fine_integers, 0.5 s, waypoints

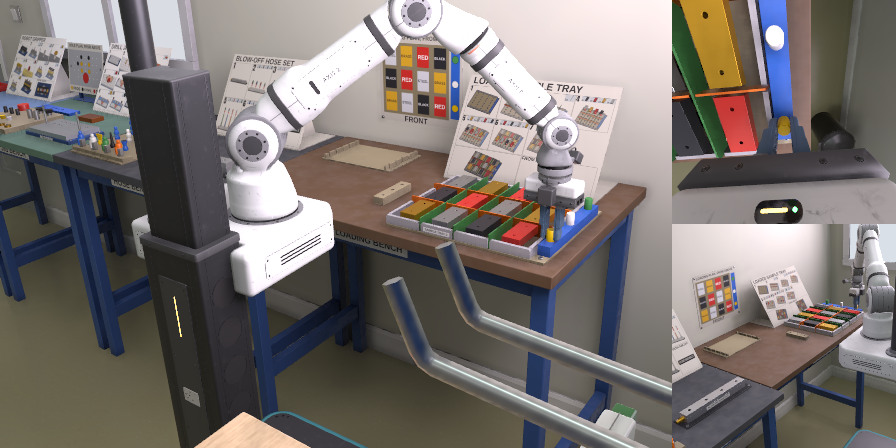R 400 -500 50, 0 0 -100, -3 -100 0, 17. Base. Camera -914 -978 673, 71 58 -40, 61 -79 -6
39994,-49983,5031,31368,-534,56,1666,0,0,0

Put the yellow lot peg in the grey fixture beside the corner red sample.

40004,-49988,5009,31376,-532,52,3366,0,0,0
